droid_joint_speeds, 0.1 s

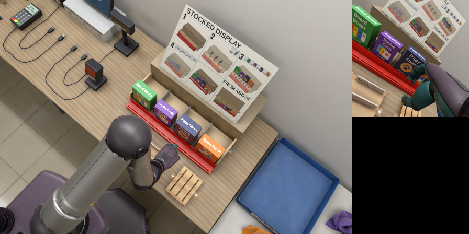R joints 11 52 -10 130 -22 -52 9, 457 -83 176, 18 0 -98, 98 -3 18, 39, tips 15 20 125, 24 74 125, 6 74 125, -10 40 66, -21 39 59. Torso joints 924. Base. Camera 229 -215 1322, 31 17 -94, 61 -79 7

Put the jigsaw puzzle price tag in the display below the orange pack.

[-0.84, 0.60, 0.21, 0.23, 1.52, -0.81, -0.50, 0.59, 0.000, 0.000, 0.000, 0.000, 0.000, 0.000, 0.000, 0.000, 0.000, 0.000, 0.000, 0.000, 0.000, 0.000, 0.000, -0.002, 0.000, 0.000, 0.00]
